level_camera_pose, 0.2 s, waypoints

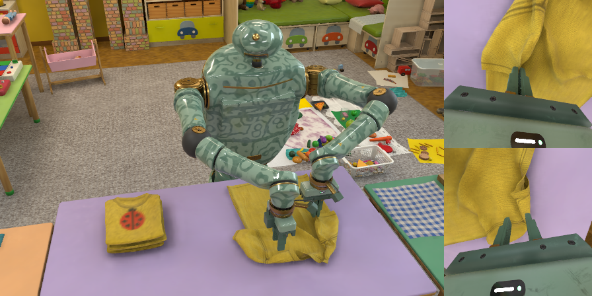R 158 879 828, 0 100 0, 23 0 -97, 30. L 296 902 976, 0 100 0, -98 0 -19, 3. Base. Camera 1683, 0 55 83, 100 1 0
R539720457500600500523500403030 L574726494500600500402500481003 B500500500

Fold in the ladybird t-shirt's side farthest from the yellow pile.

R539720457500600500522500403030 L575724494500600500402500482000
